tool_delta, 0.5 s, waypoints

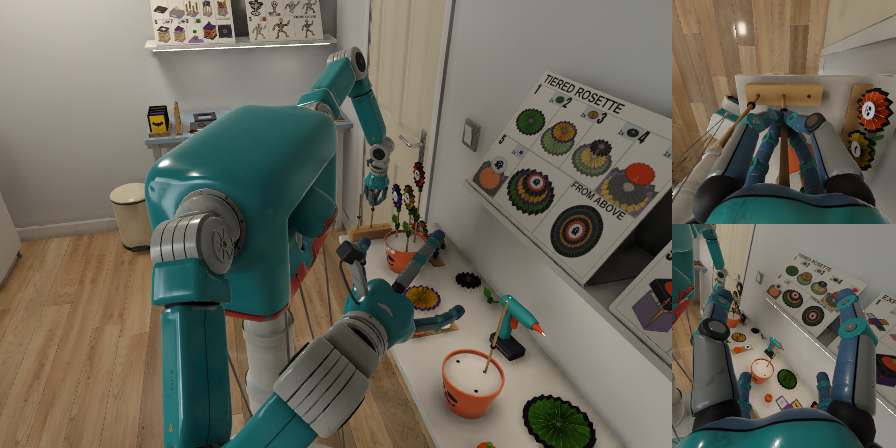R 98 376 482, 51 7 86, 79 37 -49, 126, tips 0 -73 123, 72 0 123, 0 72 123, -72 0 123. L 141 803 1459, -7 99 15, 51 -9 86, 1, tips 0 7 123, 7 0 123, 0 -7 123, -7 0 123. Base. Camera 953, 1 52 85, 100 -1 0

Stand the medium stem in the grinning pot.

R500500500 L504504465500500500499t500490494i488500492m500514492r512500492 B500500500
